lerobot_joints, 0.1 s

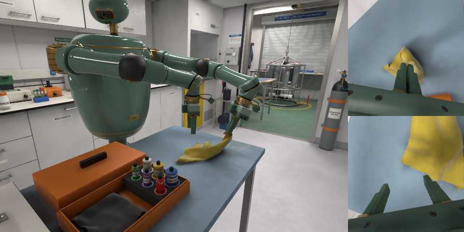R joints 91 -9 -104 74 117 -91 67, 411 111 83, 0 0 -100, 70 -72 0, 70. L joints 87 19 -99 42 147 -104 97, 565 173 87, -27 -27 -93, 70 -71 0, 3. Torso joints 389. Base. Camera 853 -594 391, -58 76 -29, 79 61 0
{"right_j1.pos": 90.6, "right_j2.pos": -9.4, "right_j3.pos": -103.8, "right_j4.pos": 73.9, "right_j5.pos": 116.8, "right_j6.pos": -91.4, "right_j7.pos": 66.6, "right_grip.pos": 64, "left_j1.pos": 87.1, "left_j2.pos": 18.7, "left_j3.pos": -98.9, "left_j4.pos": 42.3, "left_j5.pos": 146.5, "left_j6.pos": -103.5, "left_j7.pos": 97.4, "left_grip.pos": 2, "t1.pos": 388.8, "forward.pos": 0.0, "left.pos": 0.0, "turn_left.pos": 0.0}

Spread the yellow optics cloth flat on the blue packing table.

{"right_j1.pos": 90.8, "right_j2.pos": -11.4, "right_j3.pos": -105.0, "right_j4.pos": 69.6, "right_j5.pos": 117.7, "right_j6.pos": -90.5, "right_j7.pos": 74.2, "right_grip.pos": 29, "left_j1.pos": 87.1, "left_j2.pos": 18.7, "left_j3.pos": -98.9, "left_j4.pos": 42.2, "left_j5.pos": 146.5, "left_j6.pos": -103.5, "left_j7.pos": 97.5, "left_grip.pos": 0, "t1.pos": 388.7, "forward.pos": 0.2, "left.pos": 0.2, "turn_left.pos": 0.0}
